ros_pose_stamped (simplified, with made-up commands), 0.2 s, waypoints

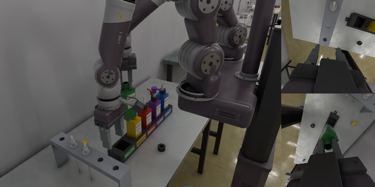R 346 196 343, -1 -1 -100, 80 60 -2, 28. L 240 405 268, 0 0 -100, 8 -100 0, 56. Base. Camera -121 768 688, 50 -73 -46, -83 -56 -3
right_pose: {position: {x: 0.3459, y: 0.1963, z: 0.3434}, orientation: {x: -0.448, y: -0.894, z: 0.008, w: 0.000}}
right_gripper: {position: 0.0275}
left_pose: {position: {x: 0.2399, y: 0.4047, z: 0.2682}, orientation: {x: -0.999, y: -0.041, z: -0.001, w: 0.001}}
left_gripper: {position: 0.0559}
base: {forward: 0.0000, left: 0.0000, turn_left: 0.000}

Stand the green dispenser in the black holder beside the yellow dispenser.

right_pose: {position: {x: 0.3560, y: 0.2205, z: 0.3134}, orientation: {x: -0.417, y: -0.909, z: 0.003, w: -0.002}}
right_gripper: {position: 0.0000}
left_pose: {position: {x: 0.2398, y: 0.4048, z: 0.2682}, orientation: {x: -0.999, y: -0.041, z: -0.001, w: 0.000}}
